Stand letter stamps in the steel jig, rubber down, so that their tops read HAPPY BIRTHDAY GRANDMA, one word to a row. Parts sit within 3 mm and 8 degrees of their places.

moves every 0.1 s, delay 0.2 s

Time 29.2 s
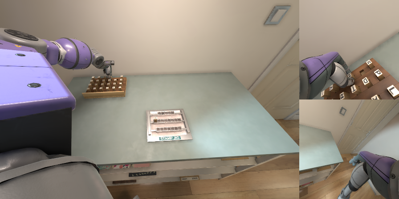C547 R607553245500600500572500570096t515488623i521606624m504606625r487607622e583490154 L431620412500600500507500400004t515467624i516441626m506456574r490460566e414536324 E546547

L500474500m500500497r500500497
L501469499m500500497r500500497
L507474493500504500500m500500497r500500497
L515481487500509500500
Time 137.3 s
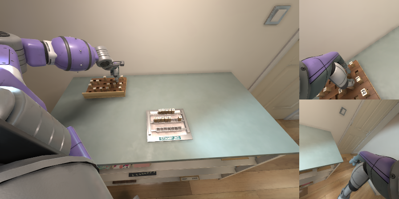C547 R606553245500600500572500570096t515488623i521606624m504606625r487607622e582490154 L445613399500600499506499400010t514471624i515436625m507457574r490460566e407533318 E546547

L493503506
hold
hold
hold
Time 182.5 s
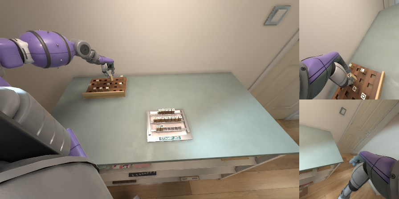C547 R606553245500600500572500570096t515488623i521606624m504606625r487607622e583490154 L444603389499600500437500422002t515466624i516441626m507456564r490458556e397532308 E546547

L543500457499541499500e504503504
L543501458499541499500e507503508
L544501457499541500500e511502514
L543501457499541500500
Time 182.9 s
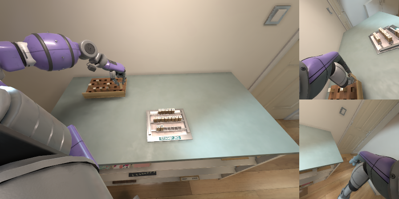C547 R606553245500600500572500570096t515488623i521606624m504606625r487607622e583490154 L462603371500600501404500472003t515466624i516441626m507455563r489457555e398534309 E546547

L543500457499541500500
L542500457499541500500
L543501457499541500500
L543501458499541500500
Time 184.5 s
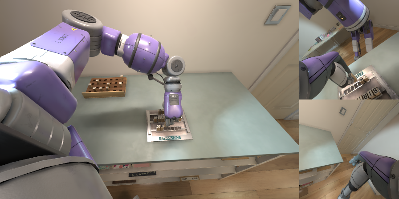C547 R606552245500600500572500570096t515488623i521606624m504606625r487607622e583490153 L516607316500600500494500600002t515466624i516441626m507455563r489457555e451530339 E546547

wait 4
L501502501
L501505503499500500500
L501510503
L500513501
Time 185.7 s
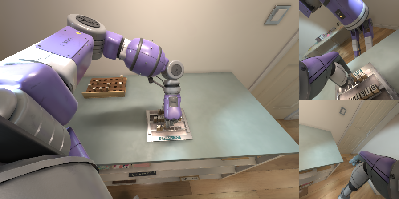C547 R606552245500600500572500570096t515488623i521606624m504606625r487607622e583490153 L516613318500600499494501600002t515466624i516441626m507455563r489457555e453534339 E546547

L500509500
L500508500
L500506500
L500505500
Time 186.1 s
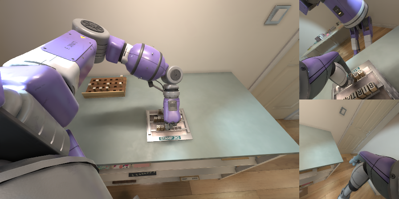C547 R606552245500600500572500570096t515488623i521606624m504606625r487607622e583490153 L516617317500600499494501600002t515466624i516441626m507455563r489457555e455536339 E546547

hold
hold
hold
Lt500496499i500504499
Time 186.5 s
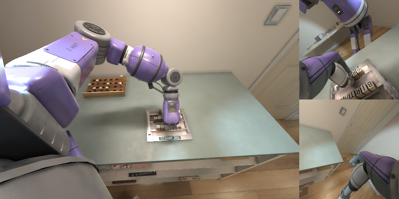C547 R606552245500600500572500570096t515488623i521606624m504606625r487607622e583490153 L516619318500600499494501600004t515467624i516441626m507455562r489457555e455537339 E546547

Lt500499500i500500501
Lt500501500i500499500
Lt500502500i500498500
Lt500502500i500498499
Lt500503500i499497500
hold
Lt500501500i499497500m500501504r500502504
Lr501503506
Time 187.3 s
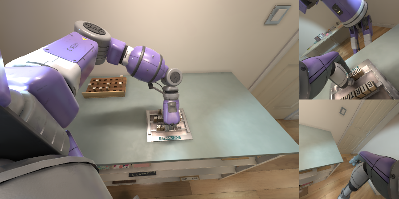C547 R606552245500600500572500570096t515488623i521606624m504606625r487607622e583490153 L516619317500600499494501600008t515470624i515438626m507455562r489457555e455537339 E546547

Lm500501508r501502508
L500493500m500500505
L500482500t500501501r500500504e496489500
L496476503500496500500m500500502r500500503e486487499
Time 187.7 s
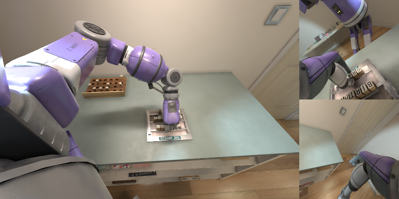C547 R606552245500600500572500570096t515488623i521606624m504606625r487607622e583490153 L516619317500600499494501600009t515470624i515435626m507456568r490460562e454536339 E546547

L487480508501490500500t500501500m500500502e473490497
L476486515501482500500e461491494
L467491521500474500500m499500502e448495488
L460494526500468500500m499500502
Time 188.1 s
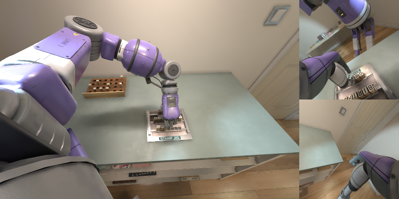C547 R606553245500600500572500570096t515488623i521606624m504606625r487607622e583490154 L513611320500600500483500599010t515471625i515435626m507456571r490460566e444532338 E546547

L455497529500464500500
L450499532500460500500m500500502
L450500532500461500500m500500501
L450500533500460500500
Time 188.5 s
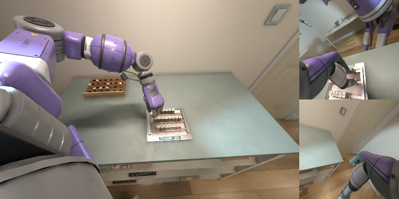C547 R606553245500600500572500570096t515488623i521606624m504606625r487607622e583490153 L495608332500600500438500578010t515471624i515435626m506457573r490460566e416532326 E546547

L451500532500461501500
L449501533500459501500e466504460
L451500532500460500500e472504464
L450500533500460500500e477503467
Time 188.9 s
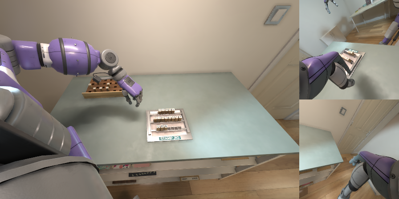C547 R606552245500600500572500570096t515488623i521606624m504606625r487607622e583490153 L473608346500600500404500529010t515471624i515435626m506457574r490460566e398534309 E546547

L450500533501460500500e484499473
L452501532501461501500e487496477
L450500533500460501500
L450500532500460500500
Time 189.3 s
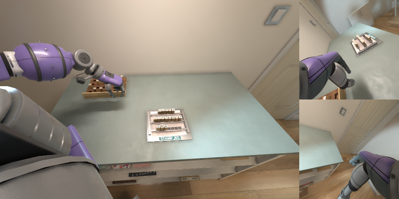C547 R607553245500600500572500570096t515488623i521606624m504606625r487607622e583490153 L454608358501600500403500477010t515471624i515435626m506457574r490460566e392534298 E546547

L451501532501460500500
L451502533501460501500
L451504533500460501500e506486512
L453508532500462501500e509490517
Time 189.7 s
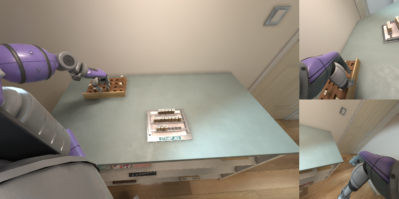C547 R607553245500600500572500570096t515488623i521606624m504606625r487607622e583490154 L432609372501600500434500425010t515471624i515435626m506457574r490460566e389531293 E546547

L457512530501465501500e510497518
L466512524501471501500e510501518
L477510517500480501500
L486507511500488501500
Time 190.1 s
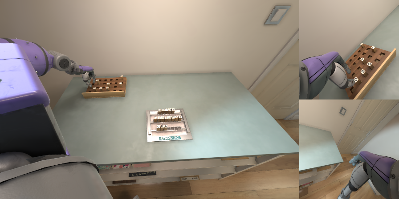C547 R606553245500600500572500570096t515488623i521606624m504606625r487607622e583490153 L409612387501600500490500400010t515471624i515435626m506457574r490460566e393526300 E546547

L493505506500494501500
L497503502500497500500
hold
hold
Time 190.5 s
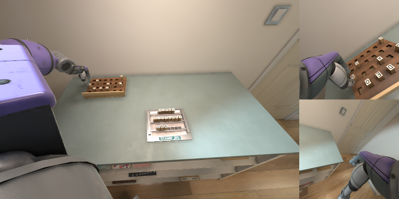C547 R606552245500600500572500570096t515488623i521606624m504606625r487607622e583490153 L403614391500600500507500400010t515471624i515435626m506457574r490460566e394527303 E546547

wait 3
L500500500
hold
hold
L501506501
L502511502
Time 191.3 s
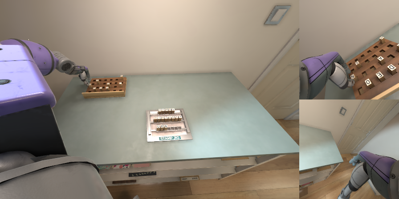C547 R606553245500600500572500570096t515488623i521606624m504606625r487607622e583490153 L403614391500600500507500400010t515471624i515435626m506457574r490460566e395527304 E546547

L501512502
L500509501t500497500i500504500
L500505500t500495500i501506500
Li501506500
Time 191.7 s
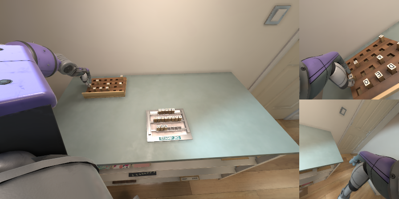C547 R606553245500600500572500570096t515488623i521606624m504606625r487607622e583490153 L404619391500600500507500400010t515471624i515435626m506457574r490460566e396528306 E546547

Lt500496500
Lt500498500i500504499
Lt501494498i501507497m500500498r500500498
L500499500t501492497i501509496m500500497r500500497
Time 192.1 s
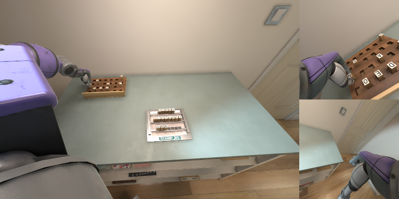C547 R606552245500600500572500570096t515488623i521606624m504606625r487607622e583490153 L404619391500600500507500400004t515467625i516440626m506457574r490460566e396528306 E546547

L500493500i501508497m500500497
L500484500t501491498i501508498m500500497r500500497
L500475499t501491498m500500497r500500497
L501470499500501500500m500500497
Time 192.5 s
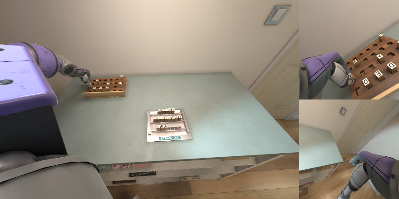C547 R606552245500600500572500570096t515488623i521606624m504606625r487607622e583490153 L404618391500600500507500400002t515467624i516442625m506456572r490460563e396528306 E546547

L508473494500507500500m500500497r500500497
L518481488500514500500e491497485
L529488482500522500500m500500497r500499497e491500484
L538493476500529500500
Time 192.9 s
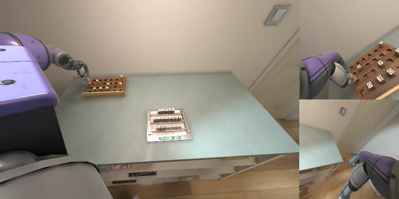C547 R606553245500600500572500570096t515488623i521606624m504606625r487607622e583490154 L406606389500600500500500400002t515467624i516442625m506456568r490460560e392525299 E546547

L546497471500536500500m500500497r500499498
L550499468499539500500
L552500467499540499500m500499498r500499499e497516495
L553500467499541499500
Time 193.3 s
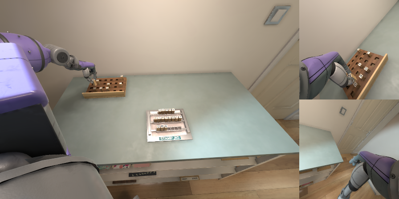C547 R606553245500600500572500570096t515488623i521606624m504606625r487607622e583490154 L424603379499600501456500410002t515467624i516442625m506456565r490458557e389526293 E546547

L552500467500541499500
L552501466499541500500
L551501467499540500500
L553500466499541500500
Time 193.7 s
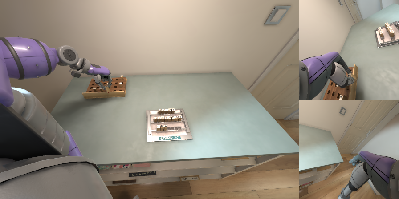C547 R606553245500600500572500570096t515488623i521606624m504606625r487607622e583490154 L446603364500600501413500452003t515467624i516442625m506455564r490458556e390531295 E546547

L552500467499540499500
L553500467499540499500
L552501468499540500500
L551501467499540500500
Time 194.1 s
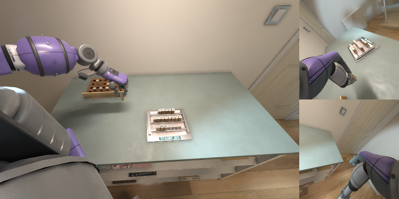C547 R606553245500600500572500570096t515488623i521606624m504606625r487607622e583490154 L469603350500600500401500511003t515467624i516442625m506455564r490458556e398532308 E546547

L552500466500541500500
L551500467500539500500
L552502467500540500500e561498540
L550504468500539500500
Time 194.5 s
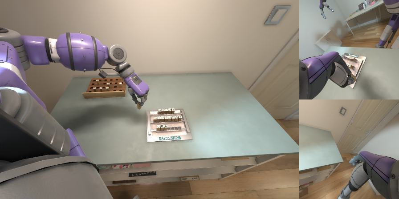C547 R606553245500600500572500570096t515488623i521606624m504606625r487607622e583490154 L491603336500600500425500566003t515467624i516442625m506455564r490458556e416533326 E546547

L547505471500536500500
L542507472499532500500
L531506479499524500500
L521504486500516500500e534502505
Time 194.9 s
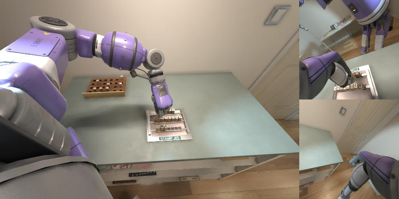C547 R606553245500600500572500570096t515488623i521606624m504606625r487607622e583490154 L510605324500600500466499594003t515467624i516442625m506455564r490458556e438532336 E546547

L512503493500509499500e519500502
L506501497500504499500e510498501
hold
L500500500
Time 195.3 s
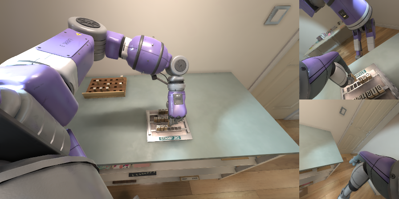C547 R607553245500600500572500570096t515488623i521606624m504606625r487607622e583490154 L520607317500600500493500600003t515467624i516442625m506455564r490458556e454534339 E546547

L499500500500500500500
hold
hold
hold
